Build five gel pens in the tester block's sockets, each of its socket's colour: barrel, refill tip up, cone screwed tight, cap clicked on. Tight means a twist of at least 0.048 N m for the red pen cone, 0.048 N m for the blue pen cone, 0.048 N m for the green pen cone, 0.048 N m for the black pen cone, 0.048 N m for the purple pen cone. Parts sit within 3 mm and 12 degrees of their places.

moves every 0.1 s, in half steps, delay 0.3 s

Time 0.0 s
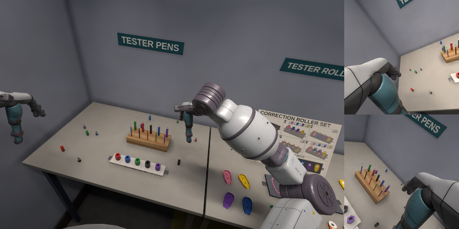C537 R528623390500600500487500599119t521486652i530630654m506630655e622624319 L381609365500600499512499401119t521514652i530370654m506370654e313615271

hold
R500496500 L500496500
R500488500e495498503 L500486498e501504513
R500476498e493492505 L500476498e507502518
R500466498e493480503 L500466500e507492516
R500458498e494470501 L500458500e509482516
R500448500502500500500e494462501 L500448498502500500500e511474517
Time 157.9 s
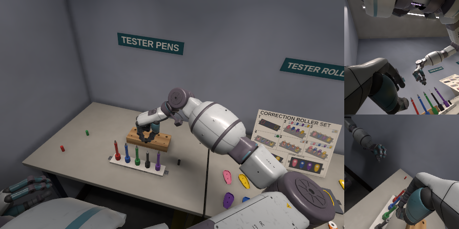C537 R486637382491600501401491505000t521543653i524569655m509555579e586601298 L396660331573526563480597483030t522467654i530417655m506416654e333647188

hold
hold
R496508497498500500500
R495518495494500499500
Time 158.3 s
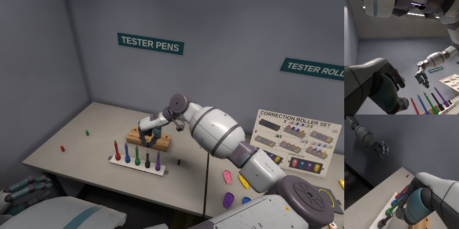C537 R486642383491600500401491505000t521543653i524569655m509555579e586602298 L396660331573526563480597483030t522467654i530417655m506416654e333647188

R497524495
R498524498
R500522500
R500520500
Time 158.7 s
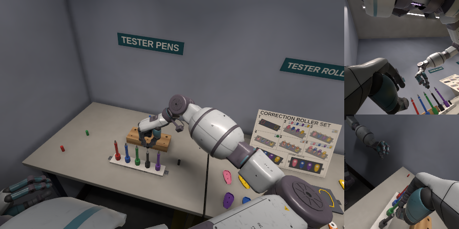C537 R486644382492600498400492505000t521543653i524569655m509555579e585603299 L396660331573526563480597483030t522467654i530417655m506416654e333647188

R500512500
hold
R500500500
hold
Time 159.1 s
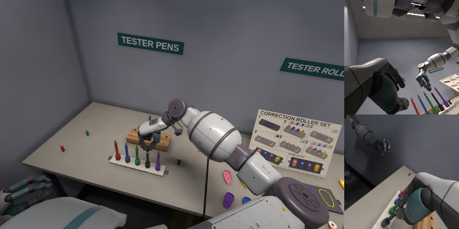C537 R486649382492600498400492505000t521543653i524569655m509555579e585605298 L396660331573526563480597483030t522467654i530417655m506416654e333647188

hold
R500502500
hold
R500504500
R500504500
R500510500
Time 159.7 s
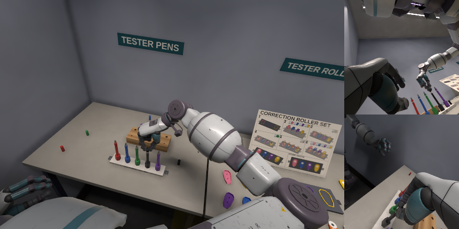C537 R486650382492600498400492505000t521543653i524569655m509555579e585605298 L396660331573526563480597483030t522467654i530417655m506416654e333647188

R500512500
R500510500
hold
hold
